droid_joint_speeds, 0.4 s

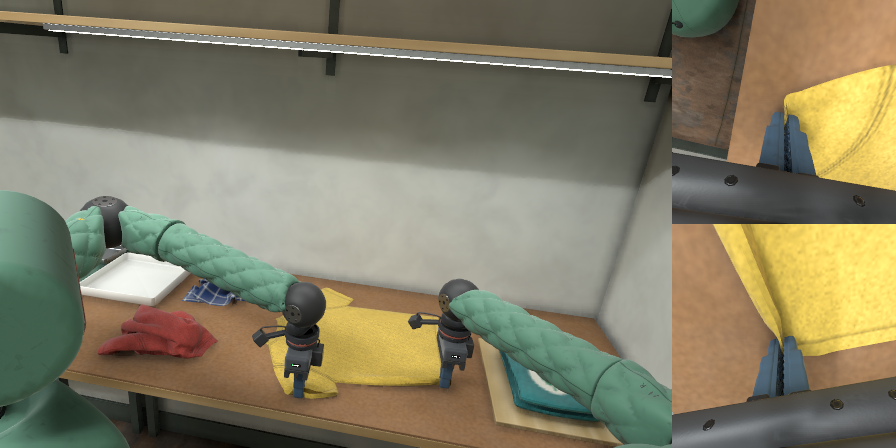R joints 109 66 -112 109 95 -83 -60, 716 -430 14, 0 0 -100, 98 20 0, 3. L joints 99 16 -98 116 95 -81 20, 565 -138 14, 1 0 -100, 98 19 1, 3. Torso joints 446. Base. Camera -161 -396 680, 90 26 -35, 30 -95 7

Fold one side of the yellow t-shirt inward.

[0.01, -0.02, 0.01, -0.02, 0.02, -0.02, -0.01, 1.00, 0.05, 0.02, 0.03, -0.03, 0.08, -0.01, -0.05, 1.00, 0.005, 0.000, 0.000, 0.000]
